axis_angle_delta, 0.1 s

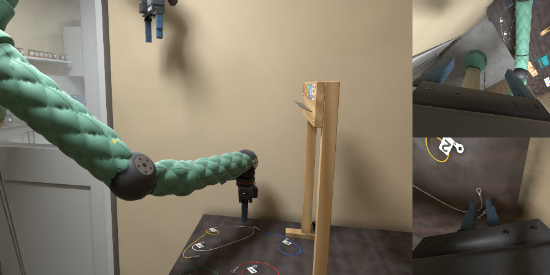R 914 -170 43, 0 0 -100, 52 86 0, 20. L 642 11 686, 0 0 -100, 0 -100 0, 110. Camera 275 -1116 522, 45 88 -16, 89 -45 0

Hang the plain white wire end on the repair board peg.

right position: 0.0 -0.1 -2.1; rotation: 0.36 0.60 0.71 0.7
left position: 0.1 0.0 0.0; rotation: -0.79 -0.60 0.10 0.1
